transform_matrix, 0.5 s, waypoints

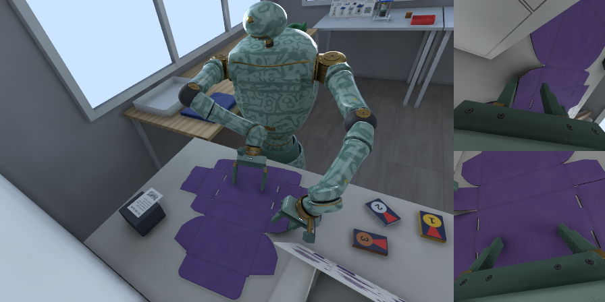R 526 5 798, 65 -1 -76, -1 -100 0, 110. L 669 170 814, 1 -53 -85, 2 -85 53, 45. Base. Camera 1076 256 1508, -66 -38 -65, -37 91 -15
right matrix: 0.763 -0.009 0.647 0.526 -0.006 -1.000 -0.007 0.005 0.647 0.001 -0.763 0.798; gripper: 0.110
left matrix: 1.000 0.015 0.015 0.669 0.021 -0.845 -0.534 0.170 0.004 0.534 -0.845 0.814; gripper: 0.045
base: 0.000 0.000 0.000

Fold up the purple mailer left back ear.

right matrix: 0.772 -0.001 0.636 0.527 0.003 -1.000 -0.004 0.005 0.636 0.005 -0.772 0.790
left matrix: 0.993 0.031 0.118 0.679 0.107 -0.683 -0.723 0.159 0.058 0.730 -0.681 0.814; gripper: 0.011
